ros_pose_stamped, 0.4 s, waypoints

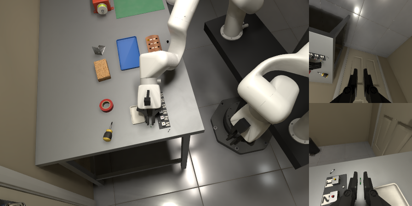R 696 55 34, 32 80 -50, 93 -37 0, 13. L 461 303 184, 42 7 -91, -18 98 0, 13. Camera 759 497 1042, -10 -45 -89, -93 36 -8
right_pose: {position: {x: 0.6959, y: 0.0553, z: 0.0337}, orientation: {x: -0.716, y: -0.486, z: -0.414, w: 0.280}}
right_gripper: {position: 0.0130}
left_pose: {position: {x: 0.4606, y: 0.3031, z: 0.1842}, orientation: {x: -0.086, y: 0.972, z: 0.018, w: 0.216}}
left_gripper: {position: 0.0130}

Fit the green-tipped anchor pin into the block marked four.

right_pose: {position: {x: 0.6961, y: 0.0554, z: 0.0261}, orientation: {x: -0.714, y: -0.490, z: -0.413, w: 0.282}}
left_pose: {position: {x: 0.4605, y: 0.3032, z: 0.1842}, orientation: {x: -0.086, y: 0.972, z: 0.018, w: 0.216}}
